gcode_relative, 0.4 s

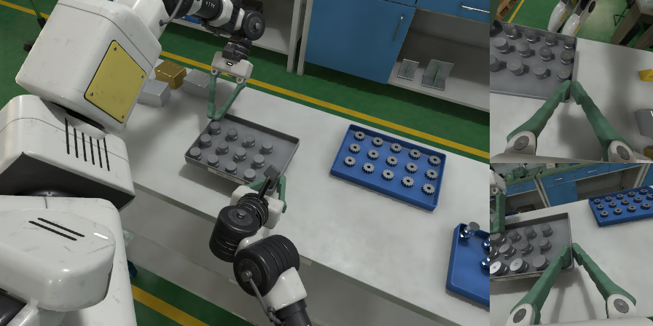R 499 326 71, 61 62 -49, 70 -71 -2, 2. L 423 583 68, -54 -50 -68, -69 72 2, 2. Camera 268 -110 767, 20 58 -79, 95 -33 0

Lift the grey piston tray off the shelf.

T1 G91 G1 X-7.7 Y-28.7 Z-10.1 A-0.4 B-0.2 C-12.9 S0.2
T2 G91 G1 X52.7 Y-17.2 Z-10.2 A0.1 B0.2 C-12.9 S0.0
